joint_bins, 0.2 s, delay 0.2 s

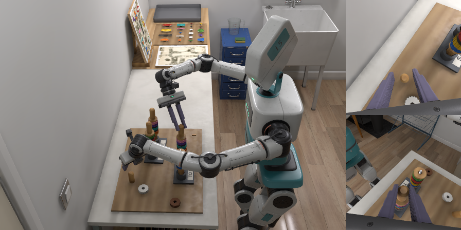R joints 99 18 -85 68 -47 85 -67, 461 42 248, -33 55 -76, 86 51 -1, 26. L joints 87 26 -79 48 -85 70 -29, 702 177 124, 31 -35 -88, -76 -65 -1, 47. Torso joints 365. Base. Camera 386 1319 1335, 7 -78 -62, -100 -6 -4

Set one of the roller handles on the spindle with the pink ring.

128 128 128 128 128 128 128 88 128 128 128 129 128 128 128 93 128 128 128 128
